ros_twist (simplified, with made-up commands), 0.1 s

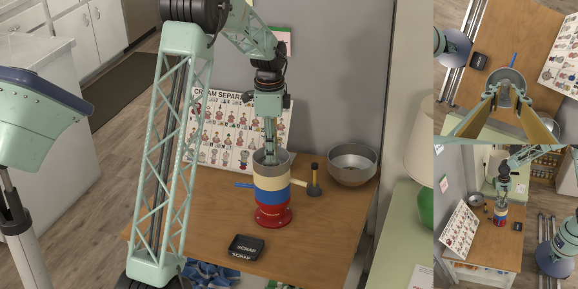R 638 -349 1003, 0 0 -100, 97 -24 0, 26. Base. Camera -825 -172 1992, 84 0 -54, -6 -100 -8

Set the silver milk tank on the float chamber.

twist: {linear: {x: 0.051, y: -0.083, z: 0.102}, angular: {x: 0.00, y: 0.00, z: 0.00}}
gripper: {position: 0.042}
cmd_vel: {linear: {x: 0.000, y: 0.000}, angular: {z: 0.00}}
